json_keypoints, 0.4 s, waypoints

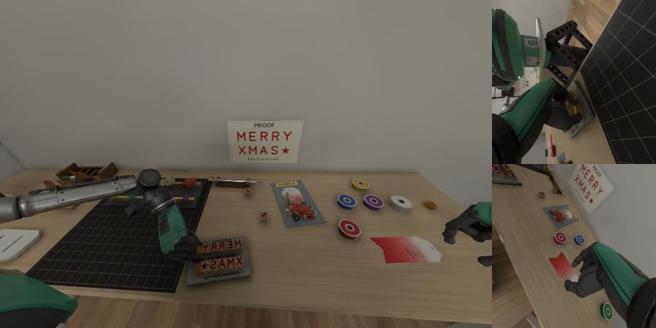R 423 -328 137, 1 0 -100, 70 71 0, 18, tips 15 24 124, 16 70 126, 6 44 74, -10 40 66, -22 39 60. L 316 238 29, 25 -52 -81, 91 40 2, 7, tips 14 -31 124, 15 -61 125, 6 -45 63, -10 -43 56, -22 -42 51. Base. Head 17 29. Camera 139 27 471, 78 26 -57, 29 -95 -3
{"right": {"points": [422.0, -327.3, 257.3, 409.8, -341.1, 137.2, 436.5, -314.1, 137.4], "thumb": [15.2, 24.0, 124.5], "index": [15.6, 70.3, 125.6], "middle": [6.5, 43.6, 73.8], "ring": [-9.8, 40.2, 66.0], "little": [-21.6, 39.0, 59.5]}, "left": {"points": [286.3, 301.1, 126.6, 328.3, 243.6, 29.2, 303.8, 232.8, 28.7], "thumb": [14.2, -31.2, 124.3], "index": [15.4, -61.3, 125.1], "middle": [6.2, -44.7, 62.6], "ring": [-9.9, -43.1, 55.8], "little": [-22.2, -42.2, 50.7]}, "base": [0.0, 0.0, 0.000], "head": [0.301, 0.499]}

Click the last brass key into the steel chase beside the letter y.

{"right": {"points": [422.1, -327.4, 257.7, 409.8, -341.3, 137.6, 436.7, -314.0, 137.8], "thumb": [15.0, 23.8, 124.5], "index": [15.5, 69.3, 125.6], "middle": [6.2, 43.8, 73.8], "ring": [-9.9, 40.2, 65.7], "little": [-21.4, 38.9, 59.6]}, "left": {"points": [286.3, 301.1, 128.0, 325.6, 242.6, 30.4, 307.4, 234.5, 29.9], "thumb": [16.4, -40.9, 121.1], "index": [17.1, -50.6, 122.0], "middle": [6.1, -44.8, 62.7], "ring": [-10.0, -42.3, 56.1], "little": [-21.9, -42.3, 50.8]}, "base": [0.0, 0.1, 0.000]}
